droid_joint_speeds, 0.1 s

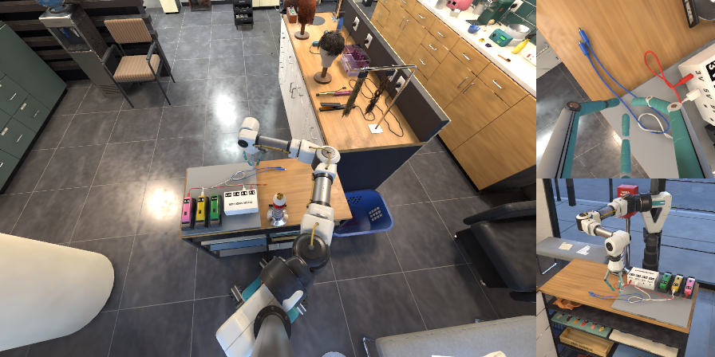R joints 81 63 -80 97 88 -92 -49, 571 -412 82, -4 3 -100, 13 99 2, 27, tips 0 -20 200, 17 10 199, -17 10 199. Torso joints 369. Base. Head -42 60. Camera 51 -55 1027, 37 -33 -87, -67 -74 0

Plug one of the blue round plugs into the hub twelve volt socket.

[-0.13, 0.38, 0.05, 0.01, -0.06, 0.14, -0.76, 0.84, 0.000, 0.000, 0.000, 0.000, 0.000, 0.000, 0.000, 0.000, 0.000, 0.000, 0.000, 0.000, 0.00, 0.00, 0.00]
